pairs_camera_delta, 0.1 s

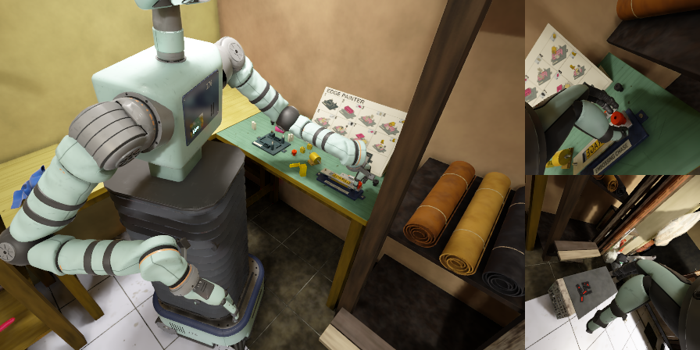R -109 311 658, 0 77 64, 95 19 -23, 81, tips 13 -10 103, 18 89 104, 3 90 105. L 347 30 1008, 0 77 64, -69 46 -56, 35, tips 13 -15 104, 20 -63 106, 5 -63 105. Base. Camera 725, 0 -77 -64

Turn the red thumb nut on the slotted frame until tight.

R: position x=+0 y=+0 z=+0 rotation rx=-0.1 ry=+0.0 rz=+0.0 | L: position x=+0 y=+0 z=+0 rotation rx=+0.3 ry=+0.0 rz=+0.2 grip=-3 thumb thumb_x=+0 thumb_y=-3 thumb_z=+0 index index_x=+0 index_y=+4 index_z=+0 middle middle_x=+0 middle_y=+3 middle_z=+0 | base forward=+0 left=+0 turn_left=+0.0
